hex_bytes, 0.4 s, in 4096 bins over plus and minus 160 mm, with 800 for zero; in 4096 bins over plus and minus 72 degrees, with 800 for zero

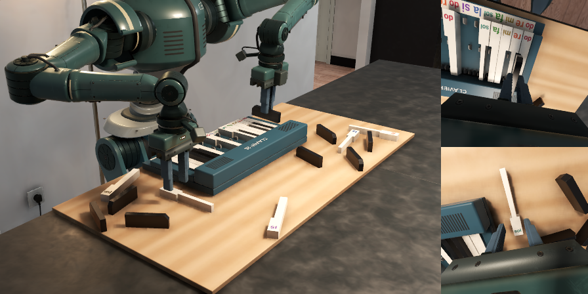R -101 532 1053, 0 100 0, -59 0 -81, 40. L 123 483 1392, -5 100 6, 63 -1 78, 11. Base. Camera 587, 0 40 92, 100 1 0

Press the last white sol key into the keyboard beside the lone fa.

8088238CF800800800A337E08048CB80C7F9801FFF800800800
